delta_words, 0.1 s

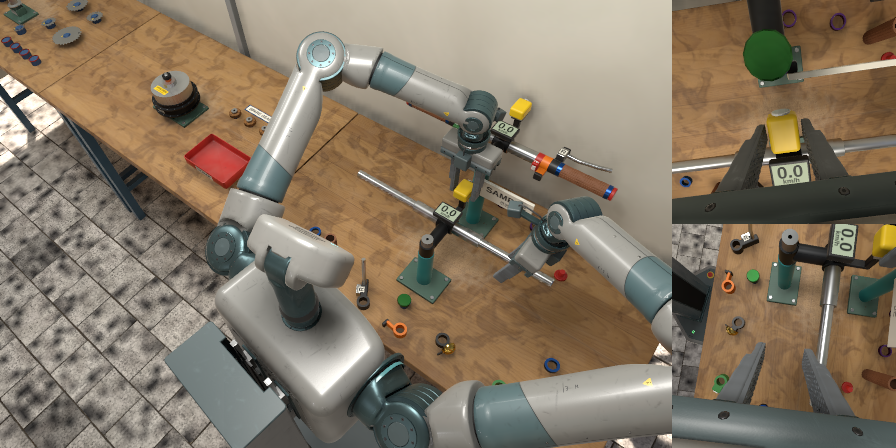R 280 1020 575, -23 95 20, 64 0 77, 51. L 222 1043 809, 0 100 0, 77 0 -63, 47. Base. Camera 1279, -8 82 57, 100 9 0

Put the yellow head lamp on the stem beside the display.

R left 1 near 1 tipaway 0 L left 1 up 3 near 1 tipaway 0 open 4 B500500500
